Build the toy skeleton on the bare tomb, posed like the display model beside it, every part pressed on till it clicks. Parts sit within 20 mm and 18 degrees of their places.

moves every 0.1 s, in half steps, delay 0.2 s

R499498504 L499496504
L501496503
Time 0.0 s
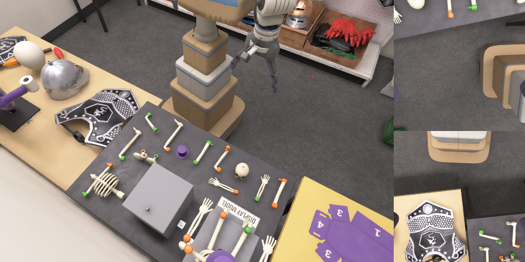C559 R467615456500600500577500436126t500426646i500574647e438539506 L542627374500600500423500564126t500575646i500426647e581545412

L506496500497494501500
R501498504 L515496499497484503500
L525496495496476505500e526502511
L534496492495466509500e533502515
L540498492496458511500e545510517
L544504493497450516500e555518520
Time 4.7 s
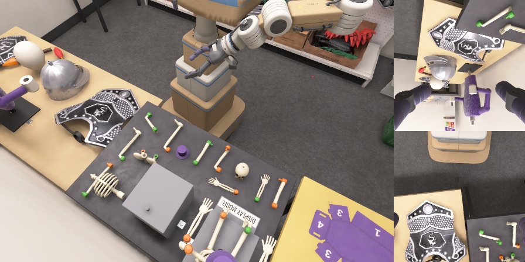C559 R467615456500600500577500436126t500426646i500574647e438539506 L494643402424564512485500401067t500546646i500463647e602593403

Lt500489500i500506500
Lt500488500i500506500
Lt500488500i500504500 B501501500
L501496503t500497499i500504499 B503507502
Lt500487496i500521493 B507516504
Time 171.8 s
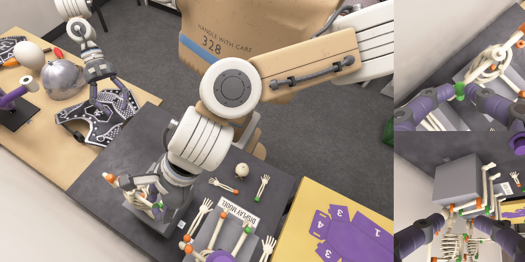C559 R437644356534564431589500545031t500476646i500523646e405590459 L479618278462591486466500594008t500513646i500488646e558552317

L504502501t500496500i500505500
L504506501t500496500i500504500
L504512501t500499500i500502499
L506516502t500490495i500515492
L505522504t500494498i500508497
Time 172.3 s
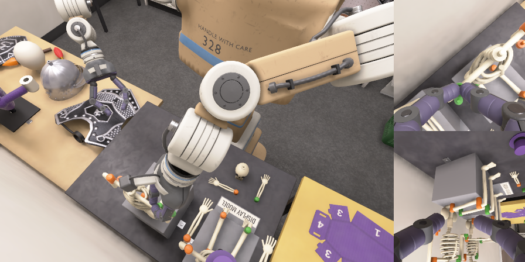C559 R437644356534564431589500545031t500476646i500523646e405590459 L479619278462591486466500594000t500508646i500494647e558552317

L505526504t500497499i500505499
L504532506t500484492i500523488
Lt500470480i500540471
Lt500463472i500547458
hold
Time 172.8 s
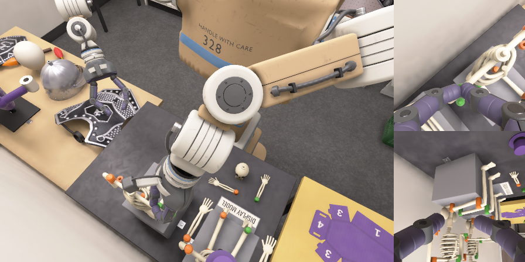C559 R437644356534564431589500545031t500476646i500523646e405590459 L479620278460590484465501594000t500508646i500495644e559553316

hold
L505496504503500499500t500467476i500543465
L509466505503498499500t500487490i500521486
L528458517505492497500t500513499i500487501
R505494504500500500500 L553478538511486493500t500522501i500474503
L572510544514484490500
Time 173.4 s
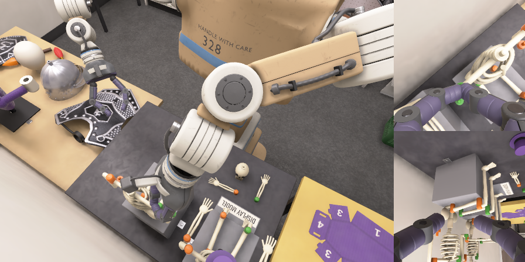C559 R437644356534564432589500545031t500476646i500523646e405590459 L479618278461591485465500594000t500507645i500498643e559552317

L584538540516482488500
L588560533514482490500e555500474
L588570527509484490500
L587576524504488493500
L586580521502490494500
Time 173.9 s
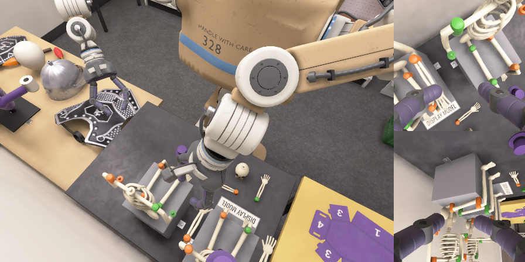C559 R437644356535564432589500545031t500476646i500523646e405590459 L498623288470595491451493587039t500529646i500473646e573547313

L580582518499492497500
L580586518496494501500e555548459
L579586517494494506500e560560458
L578586519493494508500e561572461
L576588525491494510500e560584465
